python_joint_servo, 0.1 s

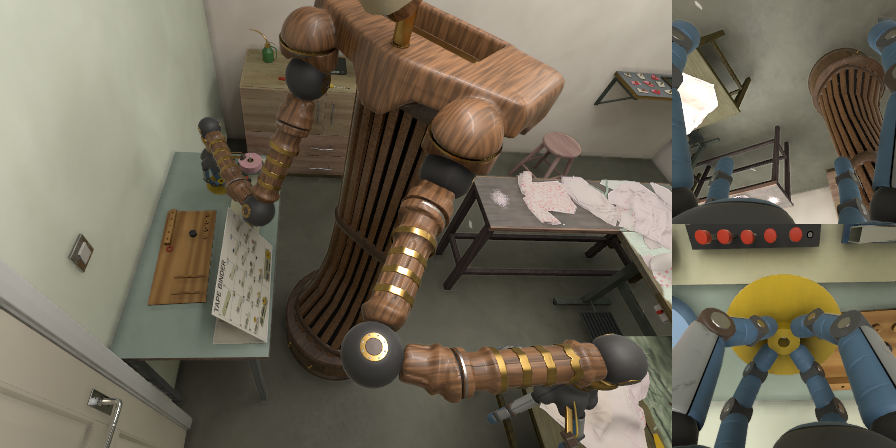R joints -17 32 112 116 -30 -101 -107, 226 -615 140, 0 0 -100, 100 3 0, 26, tips 0 -23 178, 23 0 179, 0 23 178, -23 0 179. L joints 15 83 87 125 -86 -97 20, 218 691 473, 0 0 -100, 94 -34 0, 195, tips 0 110 179, 110 0 179, 0 -110 179, -110 0 179. Torso joints 629. Base. Camera 734 451 1339, -48 -38 -79, -71 70 10
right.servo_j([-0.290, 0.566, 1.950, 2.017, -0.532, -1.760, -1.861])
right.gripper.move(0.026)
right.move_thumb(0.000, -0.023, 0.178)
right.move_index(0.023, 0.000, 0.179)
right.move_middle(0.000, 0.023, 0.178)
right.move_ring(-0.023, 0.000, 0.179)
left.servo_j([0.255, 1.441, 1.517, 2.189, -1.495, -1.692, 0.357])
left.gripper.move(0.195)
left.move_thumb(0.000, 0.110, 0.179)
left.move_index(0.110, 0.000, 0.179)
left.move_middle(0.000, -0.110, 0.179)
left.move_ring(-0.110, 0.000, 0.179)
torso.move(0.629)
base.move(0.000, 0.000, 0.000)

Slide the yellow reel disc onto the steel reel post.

right.servo_j([-0.191, 0.500, 1.917, 2.010, -0.481, -1.798, -1.918])
right.gripper.move(0.012)
right.move_thumb(0.000, -0.013, 0.173)
right.move_index(0.008, 0.000, 0.171)
right.move_middle(-0.001, 0.009, 0.171)
right.move_ring(-0.008, 0.000, 0.171)
left.servo_j([0.254, 1.441, 1.518, 2.190, -1.494, -1.692, 0.357])
